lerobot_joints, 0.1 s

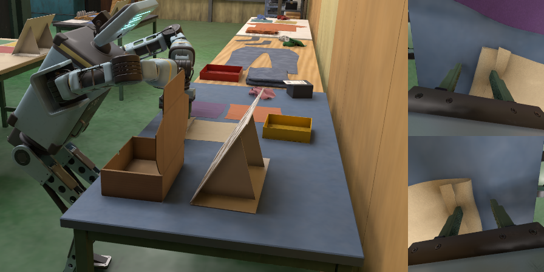R joints 147 26 -111 108 107 -75 -13, 471 -92 31, 0 0 -100, -100 2 0, 57. L joints 149 18 -113 103 111 -72 -16, 476 51 31, -1 1 -100, 100 -3 -1, 57. Torso joints 306. Base. Camera 865 -1907 662, -14 93 -34, 99 16 3
{"right_j1.pos": 146.6, "right_j2.pos": 26.4, "right_j3.pos": -110.7, "right_j4.pos": 108.1, "right_j5.pos": 107.2, "right_j6.pos": -74.6, "right_j7.pos": -13.2, "right_grip.pos": 52, "left_j1.pos": 148.6, "left_j2.pos": 18.0, "left_j3.pos": -113.3, "left_j4.pos": 102.6, "left_j5.pos": 111.3, "left_j6.pos": -72.0, "left_j7.pos": -15.5, "left_grip.pos": 52, "t1.pos": 306.4, "forward.pos": 0.0, "left.pos": 0.0, "turn_left.pos": 0.0}

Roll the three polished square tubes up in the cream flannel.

{"right_j1.pos": 146.1, "right_j2.pos": 25.7, "right_j3.pos": -110.8, "right_j4.pos": 106.2, "right_j5.pos": 107.1, "right_j6.pos": -75.3, "right_j7.pos": -14.4, "right_grip.pos": 52, "left_j1.pos": 148.0, "left_j2.pos": 17.6, "left_j3.pos": -113.2, "left_j4.pos": 100.8, "left_j5.pos": 111.4, "left_j6.pos": -72.4, "left_j7.pos": -16.7, "left_grip.pos": 52, "t1.pos": 306.3, "forward.pos": 0.1, "left.pos": 0.2, "turn_left.pos": 0.0}
